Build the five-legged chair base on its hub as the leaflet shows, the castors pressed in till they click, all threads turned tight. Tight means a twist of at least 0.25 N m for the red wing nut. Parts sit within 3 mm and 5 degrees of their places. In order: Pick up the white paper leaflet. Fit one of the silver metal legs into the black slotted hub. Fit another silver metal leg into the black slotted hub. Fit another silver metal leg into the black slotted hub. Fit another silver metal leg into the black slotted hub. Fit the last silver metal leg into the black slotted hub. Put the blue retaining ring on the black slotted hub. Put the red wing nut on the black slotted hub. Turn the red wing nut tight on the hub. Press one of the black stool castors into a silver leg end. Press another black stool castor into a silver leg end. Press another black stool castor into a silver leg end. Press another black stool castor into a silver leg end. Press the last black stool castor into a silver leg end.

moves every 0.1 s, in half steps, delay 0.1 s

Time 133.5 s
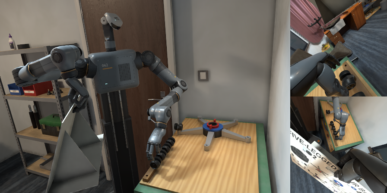C516 R418568455450586491585550515000t517540623i524553625m506553624r486543556e349535498 L498653492501600500550499586073t517498624i528409625m506409625r487460566e552588590

Le546438461
Le539438459
Le530440460
Le524442460
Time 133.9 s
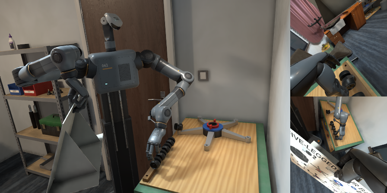C516 R418568455450586491585550515000t517540623i524553625m506553624r486543556e349535498 L498653492501600500550499587073t517498624i528409625m506409625r487460566e560575581

R501498502 Le518446462
Le510464475
hold
L499500503
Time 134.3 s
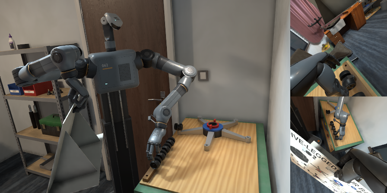C516 R418568455451586491585550515000t517540623i524553625m506553624r486543556e349535498 L498653492501600500550499587073t517498624i528409625m506409625r487460566e562568576

hold
hold
L499510498499504503500t500497500i500503500m500504500
L499524496499508503500t500496500i500504500m500505500
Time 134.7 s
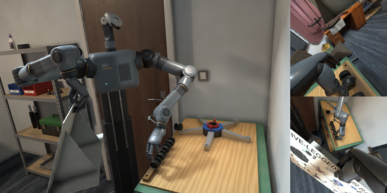C516 R418568456451586491585550515000t517540623i524553625m506553624r486543556e349535498 L498654492500600500551500586071t517497624i527410625m506410625r487460566e562568576

L499542498t500496500
L498552501t500495500m500503500
L499546503t501478498i499510499m500510498r500500498
L501530502t500496500i500502500m500502500r500500501
